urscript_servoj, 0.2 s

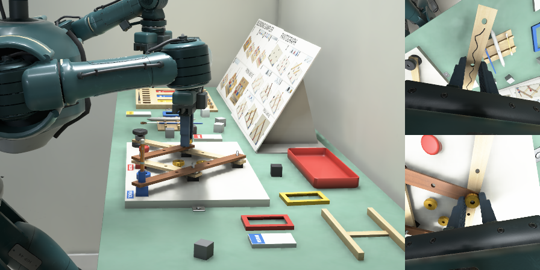R joints 97 -6 -93 83 -82 87 -75, 380 123 40, 0 0 -100, 28 96 0, 25. L joints 147 91 -120 120 103 -113 -8, 310 412 140, 0 0 -100, 64 77 0, 25. Torso joints 243. Base. Camera 260 -1401 442, 10 96 -25, 100 -10 2
servoj([1.6965, -0.1052, -1.6235, 1.4495, -1.4382, 1.5198, -1.3092]) # right
rq_move(198) # right
servoj([2.5575, 1.5844, -2.1027, 2.0875, 1.7947, -1.9686, -0.1375]) # left
rq_move(198) # left
set_torso([0.243])
set_base([0.000, 0.000, 0.0000])

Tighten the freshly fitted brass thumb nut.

servoj([1.7135, -0.1065, -1.6461, 1.4501, -1.4188, 1.4979, -0.8404]) # right
rq_move(255) # right
servoj([2.5562, 1.5856, -2.1040, 2.0879, 1.7931, -1.9670, -0.1385]) # left
rq_move(211) # left
set_base([0.000, 0.000, 0.0003])
